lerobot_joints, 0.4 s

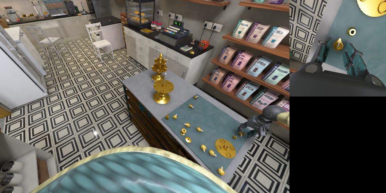R joints 112 61 38 100 96 56 -130, 688 -482 920, 0 0 -100, 30 95 0, 45. Torso joints 795. Base. Camera 123 29 1642, 62 26 -74, 39 -92 0
{"j1.pos": 112.0, "j2.pos": 61.2, "j3.pos": 37.5, "j4.pos": 100.4, "j5.pos": 95.7, "j6.pos": 56.1, "j7.pos": -129.7, "grip.pos": 40, "t1.pos": 794.8, "forward.pos": 0.0, "left.pos": 0.0, "turn_left.pos": 0.0}

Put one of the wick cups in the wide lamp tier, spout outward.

{"j1.pos": 110.2, "j2.pos": 60.4, "j3.pos": 37.5, "j4.pos": 99.5, "j5.pos": 95.5, "j6.pos": 54.5, "j7.pos": -132.3, "grip.pos": 40, "t1.pos": 794.8, "forward.pos": 0.0, "left.pos": 0.0, "turn_left.pos": 0.0}
